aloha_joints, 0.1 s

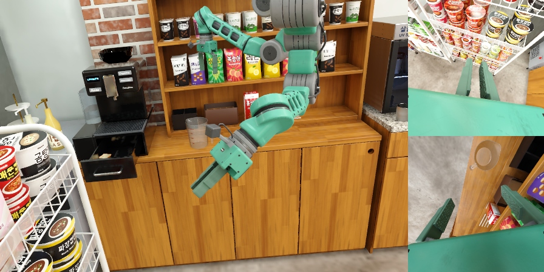R joints 33 -59 93 84 108 162 -142, 281 -420 383, 1 0 -100, 59 -80 1, 104. L joints 68 -55 51 107 61 -77 140, 281 560 326, 75 31 -59, 26 -95 -17, 16. Torso joints 531. Base. Camera 191 1140 719, 8 -91 -40, -99 -5 -9
[1.186, -0.965, 0.893, 1.868, 1.062, -1.338, 2.439, 0.15, 0.585, -1.025, 1.620, 1.469, 1.883, 2.830, -2.484, 1.00, 0.531, 0.000, 0.000, 0.000]

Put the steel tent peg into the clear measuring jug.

[1.187, -0.966, 0.893, 1.869, 1.063, -1.338, 2.438, 0.15, 0.585, -1.025, 1.621, 1.467, 1.882, 2.830, -2.485, 1.00, 0.531, -0.002, 0.002, -0.066]
